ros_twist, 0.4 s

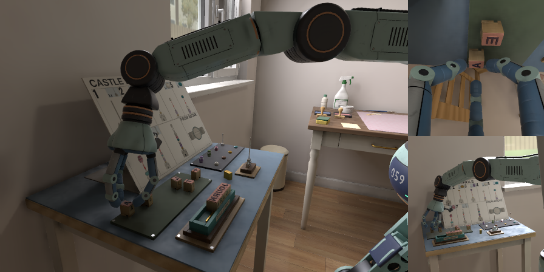R 707 186 45, 9 37 -93, -73 66 19, 31, tips 0 -23 147, 20 12 147, -20 12 147. Camera 512 582 296, 10 -95 -28, -99 -10 1

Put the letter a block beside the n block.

twist: {linear: {x: 0.000, y: 0.000, z: -0.018}, angular: {x: 0.00, y: 0.00, z: 0.00}}
gripper: {position: 0.022}
thumb: {thumb_x: 0.000, thumb_y: 0.010, thumb_z: -0.001}
index: {index_x: -0.010, index_y: -0.008, index_z: -0.002}
middle: {middle_x: 0.010, middle_y: -0.005, middle_z: -0.001}
